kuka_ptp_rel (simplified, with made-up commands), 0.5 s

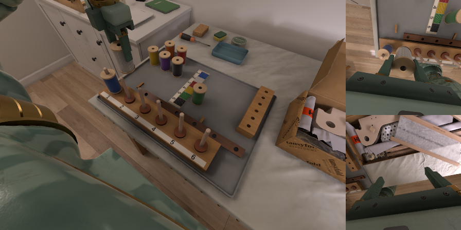R joints 152 -10 121 78 10 102 96, 538 -430 323, 0 0 -100, 0 -100 0, 110. L joints 129 82 -91 123 156 -136 89, 404 380 228, -1 2 -100, -10 -99 -1, 50. Torso joints 185. Base. Head 36 57. Camera 195 41 463, 44 32 -84, 59 -80 0

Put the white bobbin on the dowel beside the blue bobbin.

R: PTP_REL {A1 -0.09, A2 0.06, A3 0.02, A4 -0.14, A5 -0.01, A6 0.04, A7 0.04}
L: PTP_REL {A1 -0.63, A2 5.45, A3 0.25, A4 6.69, A5 -0.63, A6 0.89, A7 0.57}
L: GRIP(39.7)
